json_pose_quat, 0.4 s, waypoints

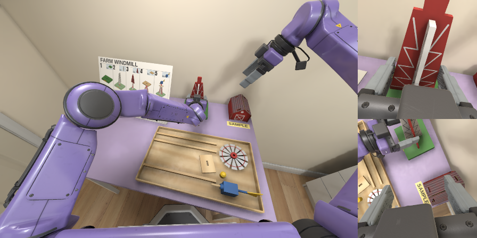R 572 -288 266, 20 39 -90, 89 -46 0, 94. L 655 -117 104, 93 -20 -30, -21 -98 -1, 77. Base. Camera 129 -2 516, 67 -2 -74, -3 -100 0
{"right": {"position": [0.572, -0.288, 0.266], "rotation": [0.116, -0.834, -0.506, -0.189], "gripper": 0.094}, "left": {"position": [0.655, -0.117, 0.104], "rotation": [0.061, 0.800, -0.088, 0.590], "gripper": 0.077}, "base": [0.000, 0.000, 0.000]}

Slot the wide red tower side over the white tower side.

{"right": {"rotation": [0.121, -0.831, -0.508, -0.191]}, "left": {"position": [0.656, -0.118, 0.099], "rotation": [0.061, 0.805, -0.087, 0.584], "gripper": 0.068}, "base": [0.000, 0.000, 0.001]}
